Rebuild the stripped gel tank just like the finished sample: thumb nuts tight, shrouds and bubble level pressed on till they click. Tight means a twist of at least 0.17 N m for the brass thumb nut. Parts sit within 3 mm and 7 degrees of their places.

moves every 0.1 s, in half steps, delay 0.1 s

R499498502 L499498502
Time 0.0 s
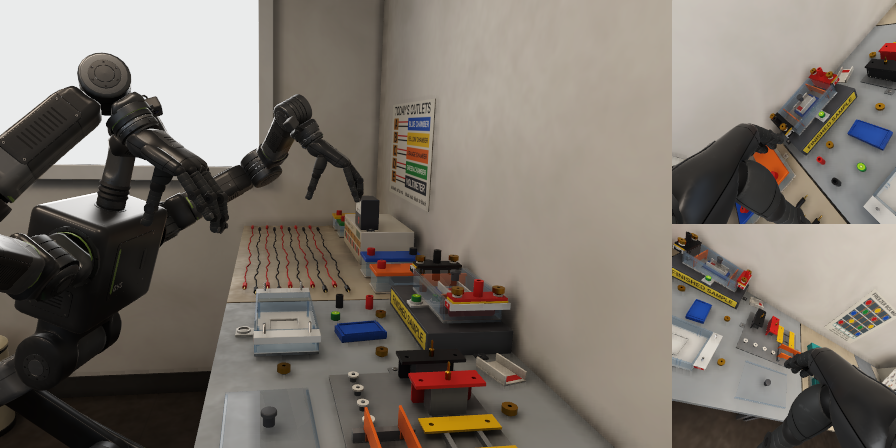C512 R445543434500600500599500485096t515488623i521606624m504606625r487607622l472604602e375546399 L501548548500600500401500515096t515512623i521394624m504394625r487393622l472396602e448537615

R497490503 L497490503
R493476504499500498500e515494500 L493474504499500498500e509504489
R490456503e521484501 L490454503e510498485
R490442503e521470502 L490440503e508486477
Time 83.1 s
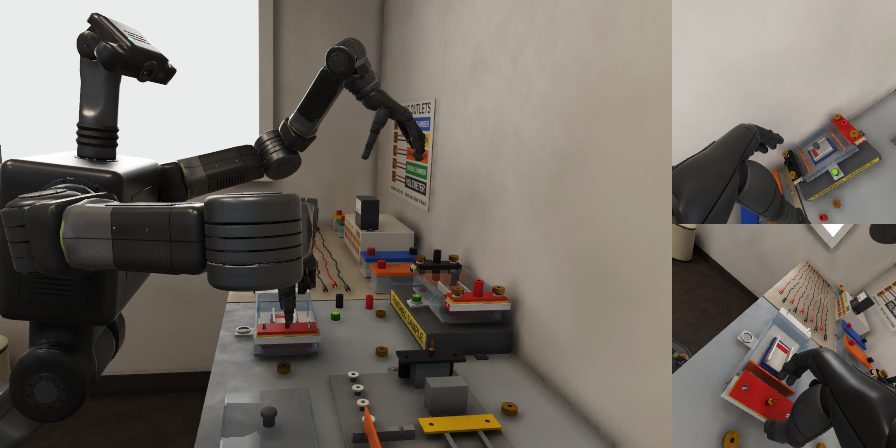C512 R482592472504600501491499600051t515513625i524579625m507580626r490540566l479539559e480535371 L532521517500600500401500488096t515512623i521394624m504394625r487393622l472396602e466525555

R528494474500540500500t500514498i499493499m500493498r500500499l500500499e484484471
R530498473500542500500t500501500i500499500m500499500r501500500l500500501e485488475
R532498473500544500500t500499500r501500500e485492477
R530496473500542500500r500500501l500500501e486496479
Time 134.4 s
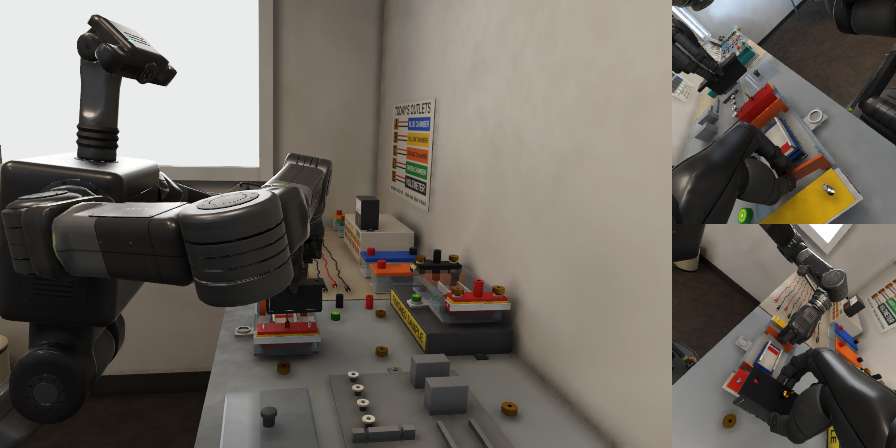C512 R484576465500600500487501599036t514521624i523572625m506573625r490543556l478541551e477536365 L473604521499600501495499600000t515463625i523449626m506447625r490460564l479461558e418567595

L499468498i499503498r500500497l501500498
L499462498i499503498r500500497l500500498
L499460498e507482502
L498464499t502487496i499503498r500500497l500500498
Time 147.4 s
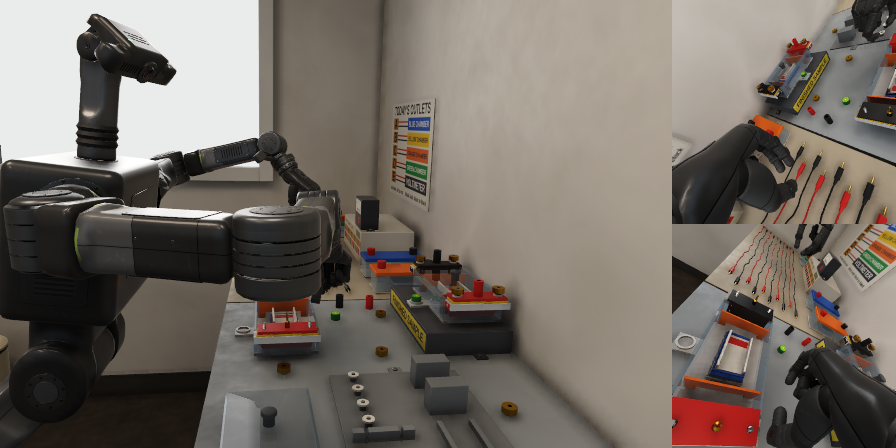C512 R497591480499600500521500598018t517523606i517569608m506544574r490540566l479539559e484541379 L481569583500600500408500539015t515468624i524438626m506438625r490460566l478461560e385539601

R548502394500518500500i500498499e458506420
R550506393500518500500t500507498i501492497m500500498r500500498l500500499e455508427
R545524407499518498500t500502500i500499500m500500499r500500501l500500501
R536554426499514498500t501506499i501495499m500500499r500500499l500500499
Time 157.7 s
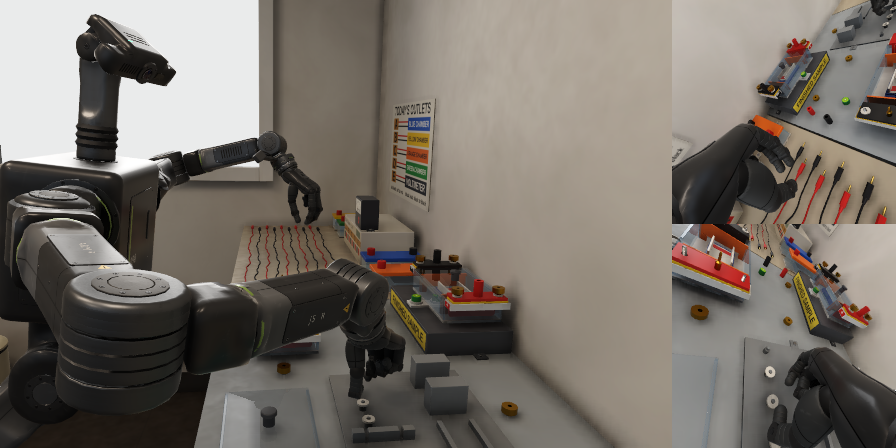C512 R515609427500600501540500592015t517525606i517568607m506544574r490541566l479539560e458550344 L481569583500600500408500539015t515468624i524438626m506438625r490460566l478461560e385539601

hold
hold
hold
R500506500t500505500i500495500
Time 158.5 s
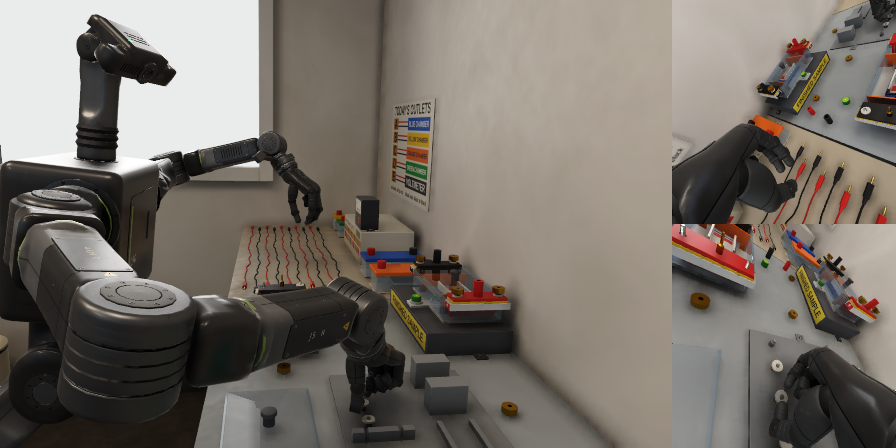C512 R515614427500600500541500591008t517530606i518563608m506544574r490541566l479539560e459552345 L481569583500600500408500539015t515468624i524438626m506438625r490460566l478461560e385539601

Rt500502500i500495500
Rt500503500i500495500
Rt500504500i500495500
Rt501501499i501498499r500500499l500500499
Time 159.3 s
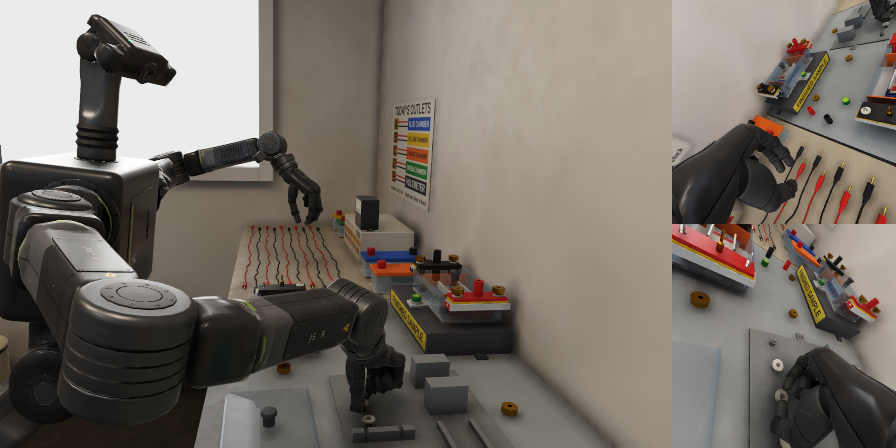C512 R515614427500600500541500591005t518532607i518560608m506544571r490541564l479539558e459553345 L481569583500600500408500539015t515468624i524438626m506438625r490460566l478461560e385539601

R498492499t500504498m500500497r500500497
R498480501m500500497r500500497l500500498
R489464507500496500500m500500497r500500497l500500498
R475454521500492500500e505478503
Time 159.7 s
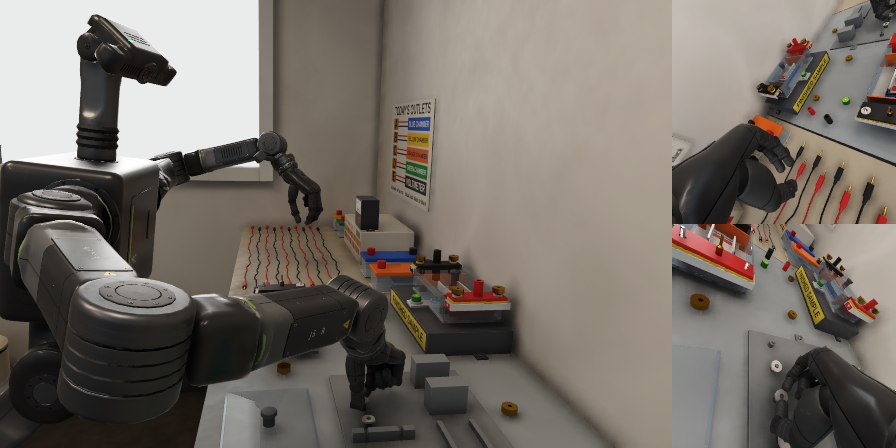C512 R515613427500600500541500591005t517532607i518560609m506544568r490540561l479540555e459552345 L481569583500600500408500539015t515468624i524438626m506438625r490460566l478461560e385539601

R457452539500484500500m500500497r500501498l500501498
R437458559500478500500
R426466570500474500500
R421470575500472500500m500501499r500501499l500501499
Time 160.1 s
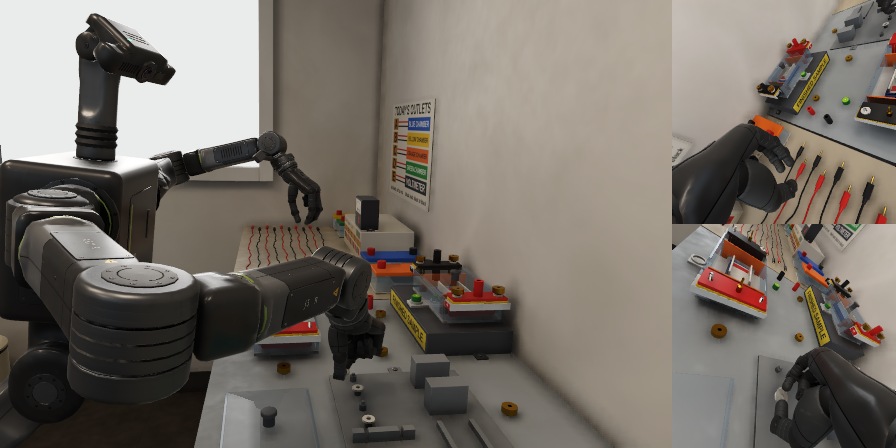C512 R506604436500600500530500595005t518532607i518560609m507544565r490541558l479540553e460549346 L481569583500600500408500539015t515468624i524438626m506438625r490460566l478461560e385539601

R419470576500472500500
R419470576500472500500
R421470575500472500500e543486544
R421470575501472502500e547484551
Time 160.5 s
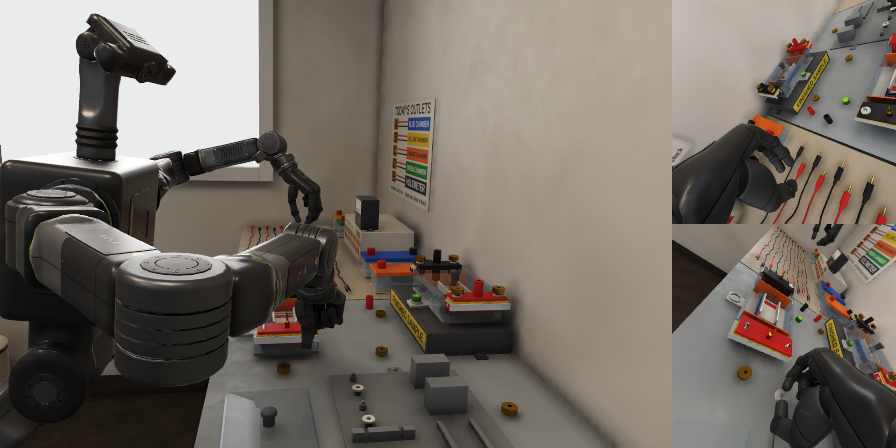C512 R493599449500600500514500599005t518532607i518560609m507545564r490542558l478541552e466548351 L481569583500600500408500539015t515468624i524438626m506438625r490460566l478461560e385539601

R422472573501472502500e547486558
R426476570501474502500e546490562
R434484562502478499500
R447502548502482499500
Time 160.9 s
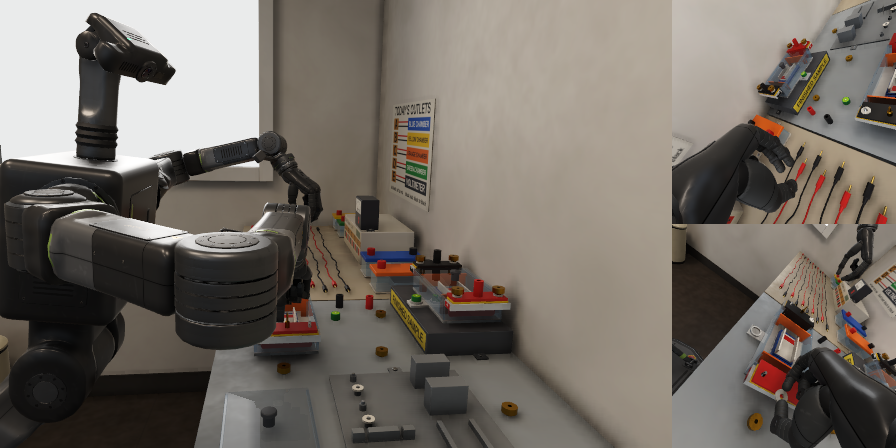C512 R478594463500600499496501600005t518532607i518560609m507545564r490542558l478541552e476545362 L481569583500600500408500539015t515468624i524438626m506438625r490460566l478461560e385539601

R465516530502488499500
R481528514
R494524502
R498514499
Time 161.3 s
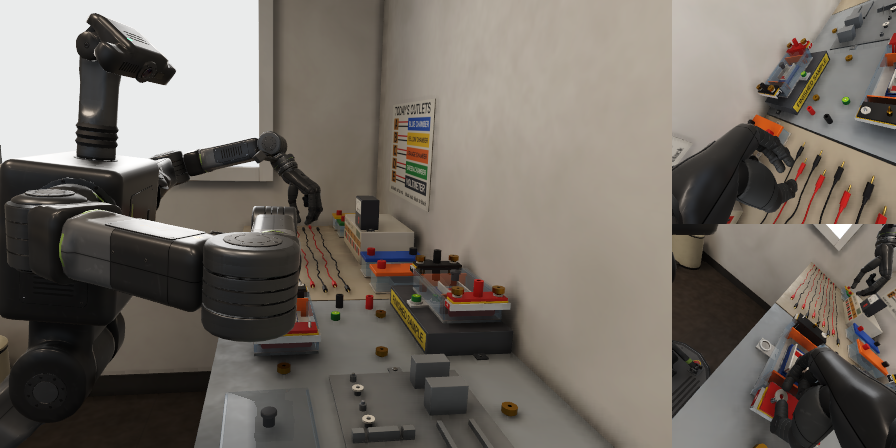C512 R470597471500600500487500599005t518532607i518560609m507545564r490542558l478541552e480547369 L481570583500600500408500539015t515468624i524438626m506438625r490460566l478461560e385539601

hold
hold
hold
R501500498
R503502497501498502500
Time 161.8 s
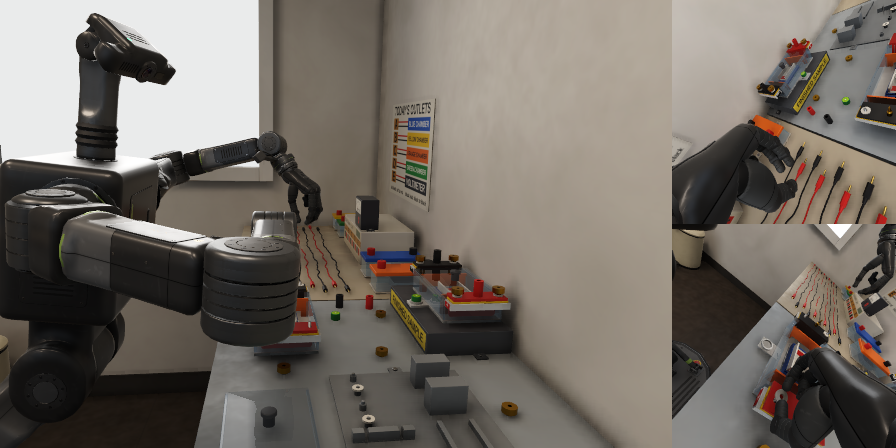C512 R470598471500600500487500599005t518532607i518560609m507545564r490542558l478541552e480548369 L481569583500600500408500539015t515468624i524438626m506438625r490460566l478461560e385539601

R503506497
R501508498
R499508498
R499508498
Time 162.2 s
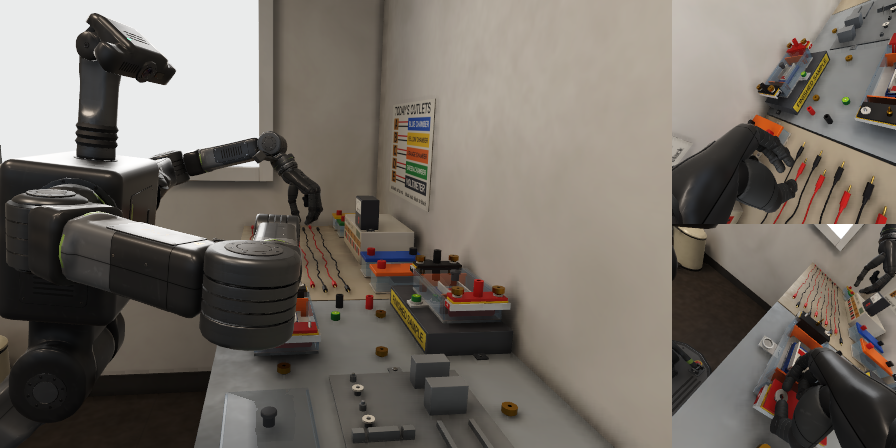C512 R471600471499600500486500599005t518532607i518560609m507545564r490542558l478541552e480549369 L481569583500600500408500539015t515468624i524438626m506438625r490460566l478461560e385539601

R499510498
R499510498
hold
hold
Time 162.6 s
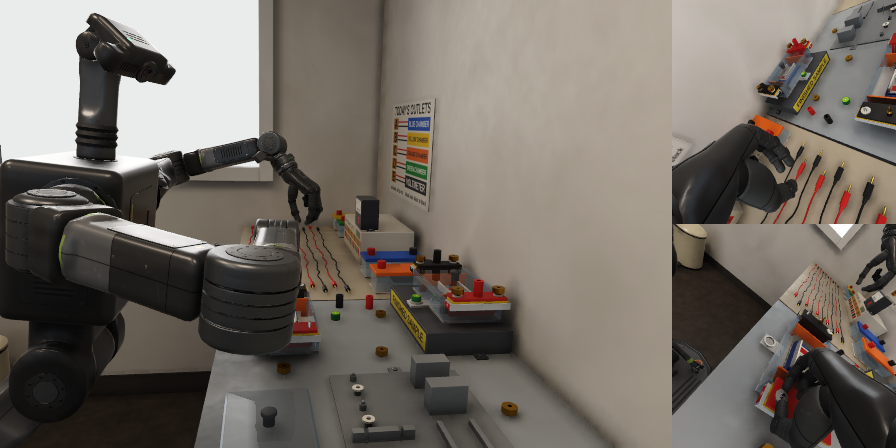C512 R471602471499600500486500599005t518532607i518560609m507545564r490542558l478541552e480550369 L481569583500600500408500539015t515468624i524438626m506438625r490460566l478461560e385539601

hold
Rt500503498i501496498
Rt500501499i500498499
Rt500499500i500501500
Rt500498500
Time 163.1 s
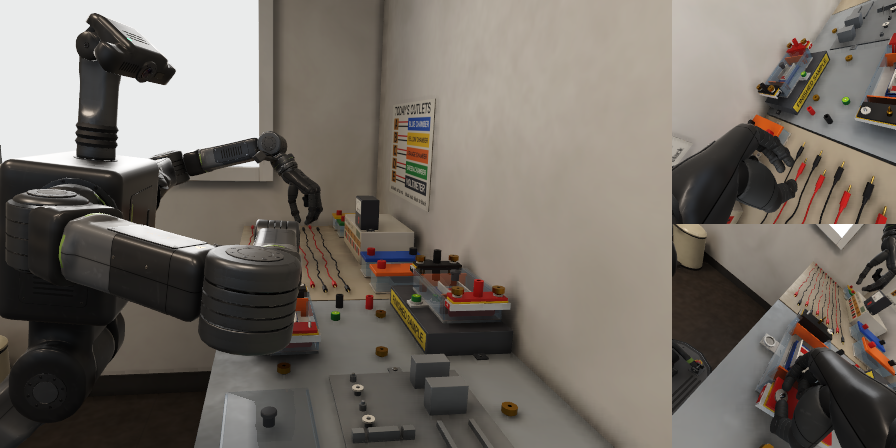C512 R471602471499600500486500599005t518532607i519560609m507545564r490542558l478541552e480550369 L481569583500600500408500539015t515468624i524438626m506438625r490460566l478461560e385539601

Rt500497500i500503500
Rt500495500i499507499m500499503r500500502l500499502
Rt500495500i499508499m500499506r500500504l500500503
Rm500500506r500499503l500499503
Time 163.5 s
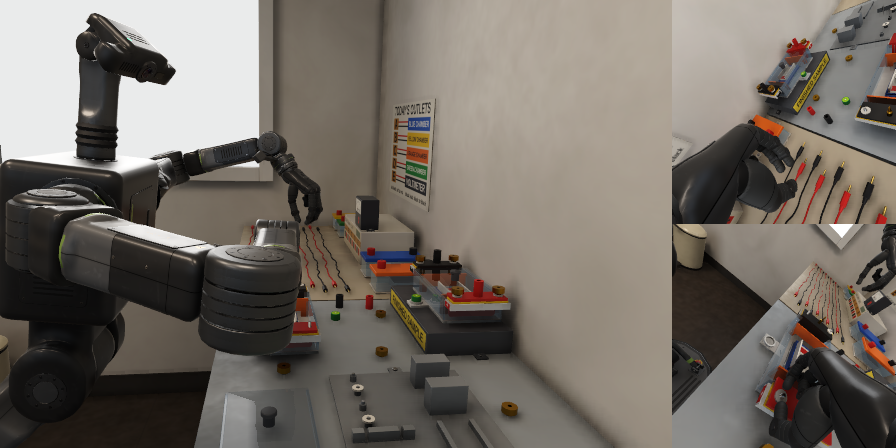C512 R471602471499600500486500599010t518529607i518563608m507544565r490542558l478541552e480550369 L481569583500600500408500539015t515468624i524438626m506438625r490460566l478461560e385539601

Rm500500506
Rm500500505r500500502l501498503
Rr500500502l501499503
R499484498i500499500l501499503
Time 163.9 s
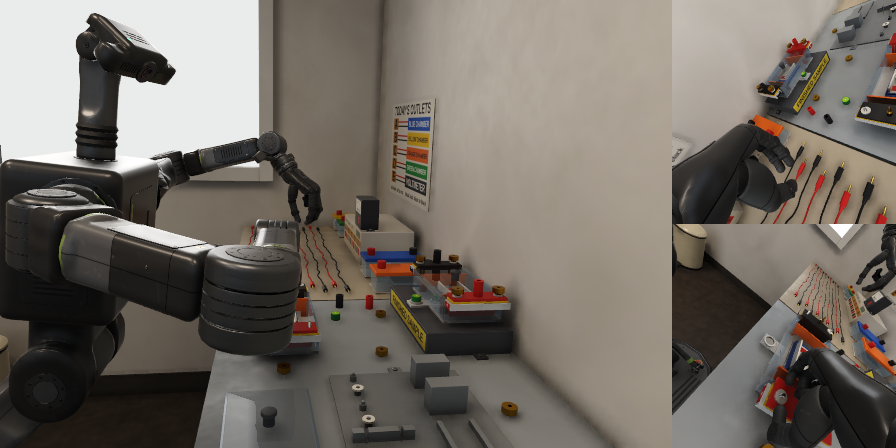C512 R471602471499600500486500599016t518525607i517569608m507544572r490541561l478540555e480550369 L481569583500600500408500539015t515468624i524438626m506438625r490460566l478461560e385539601

R501470496500502500500r500500502
R510458485500510500500l500500502
R521458471499520498500r500500502
R533468454500530500500e472474452
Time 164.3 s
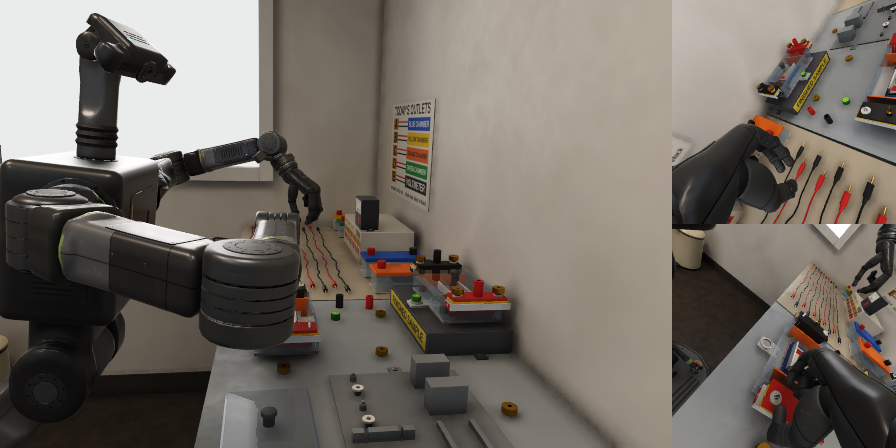C512 R471597470499600500488500599015t518525607i517568608m506544574r490541564l479539559e479548368 L481570583500600500408500539015t515468624i524438626m506438625r490460566l478461560e385539601

R543482445500536500500r500499501
R548494439500540500500r500499501
R550498439500542500500
R550498439500542500500
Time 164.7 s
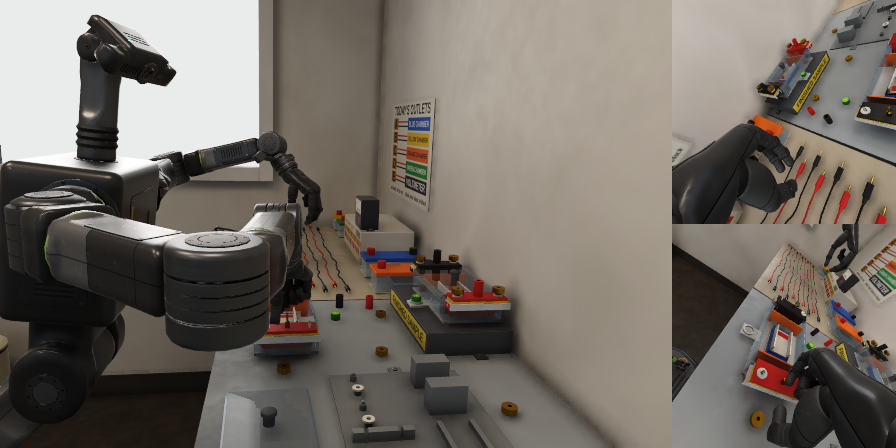C512 R479593461500600500511500599015t518525607i517568608m506544574r490540565l479539560e473544358 L481569583500600500408500539015t515468624i524438626m506438625r490460566l478461560e385540601

R550500439500542500500
R548500439500540500500
R549500437498542501500
R549498437498542499500
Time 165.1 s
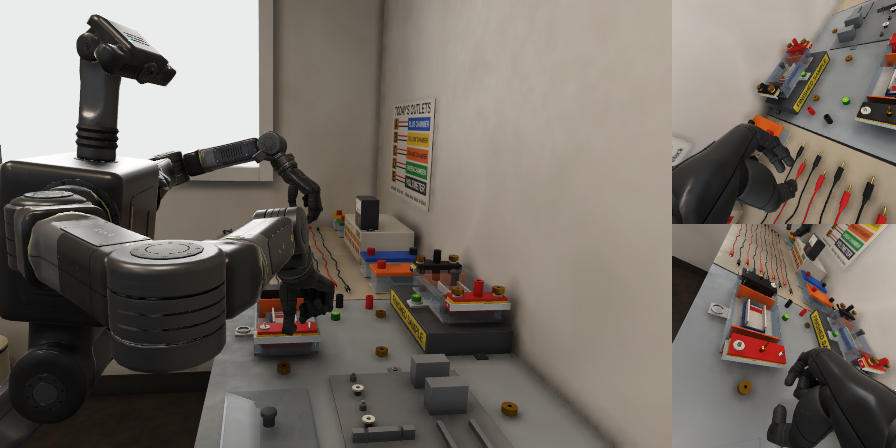C512 R489593449500600501538500593015t518525607i517568608m506544574r490540566l479539560e465545349 L481569583500600500408500539015t515468624i524438626m506438625r490460566l478461560e385539601

R550498439499542498500
R550498439499542498500e468492475
R550498439500542500500
R550498439500540500500
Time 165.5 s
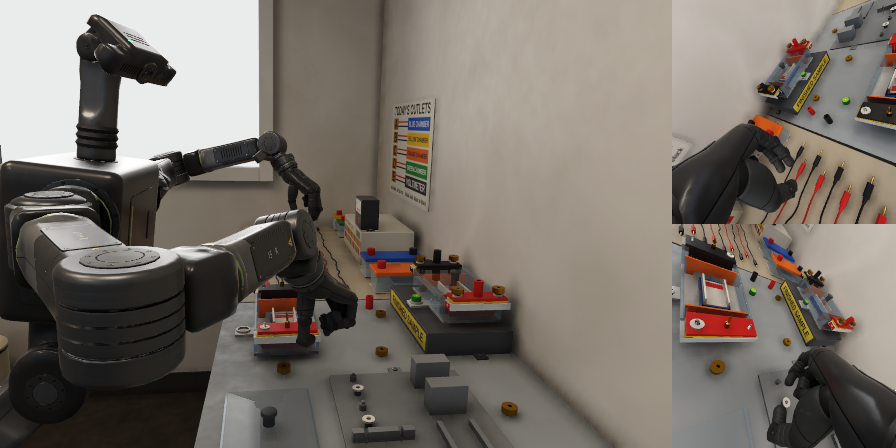C512 R498593437500600500562500578015t518525607i517568608m506544574r490540566l479539560e458544344 L481569583500600500408500539015t515468624i524438626m506438625r490460566l478461560e385539601

R550500439500540500500
R548500439500540500500
R548506441499542498500
R547528444499540498500
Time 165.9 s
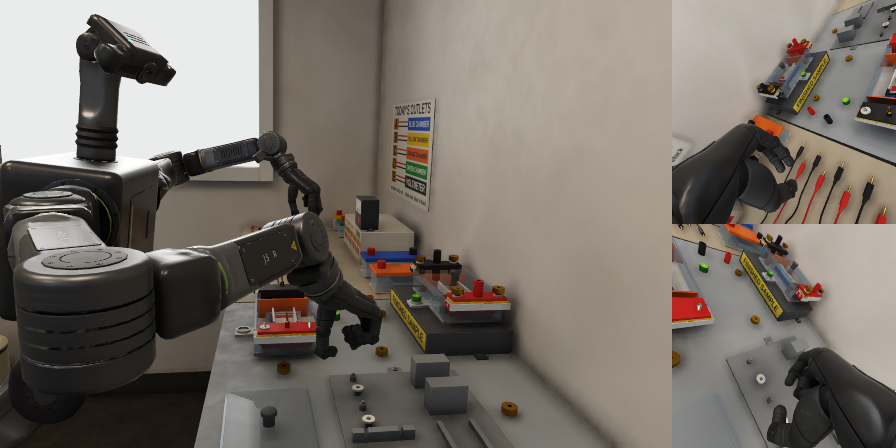C512 R508593426500600500581500559015t518525607i517568608m506544574r490540566l479539560e453544340 L481569583500600500408500539015t515468624i524438626m506438625r490460566l478461560e385539601

R542552449498536501500
R527568464498524501500
R515570479500512500500
R504562493
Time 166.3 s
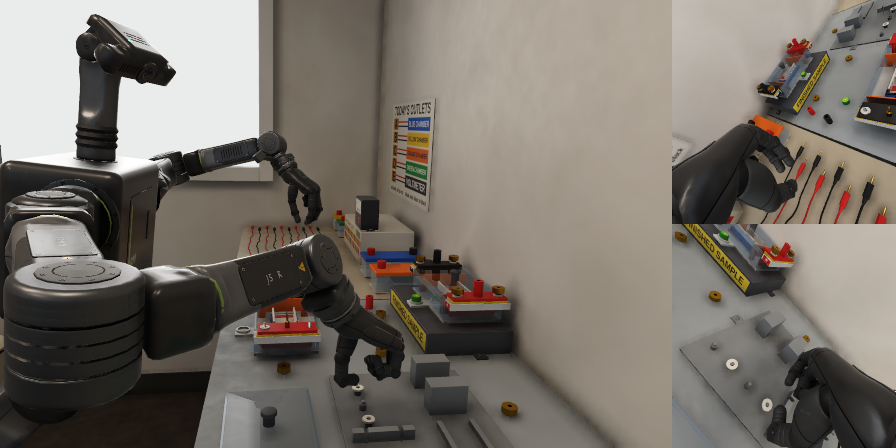C512 R516602416500600500592500538015t518525607i517568608m506544574r490540566l479539560e452547339 L481569583500600500408500539015t515468624i524438626m506438625r490460566l478461560e385539601

R501546498e503510503
R498524501e503504503
Re503500503
hold
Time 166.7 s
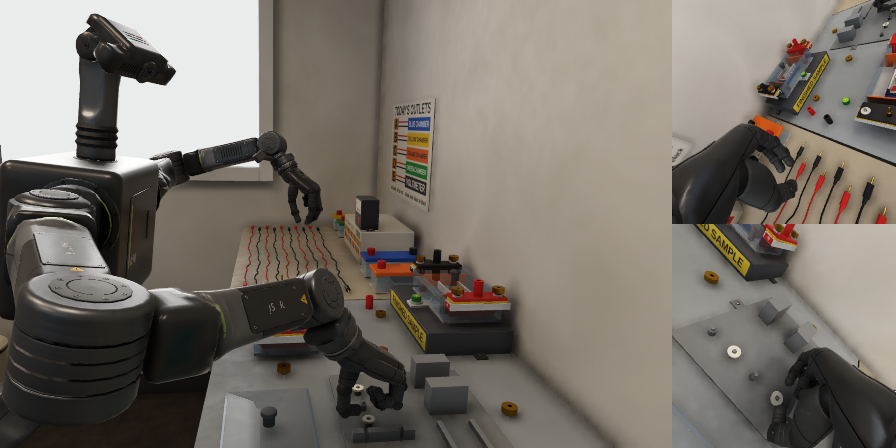C512 R516611415500600500593500537015t518525607i517568608m506544574r490540566l479539560e452549340 L481569583500600500408500539015t515468624i524438626m506438625r490460566l478461560e385539601

hold
hold
R499500498
R499502498500502500500t500503499i500497500
R499510498t500505499i500495500
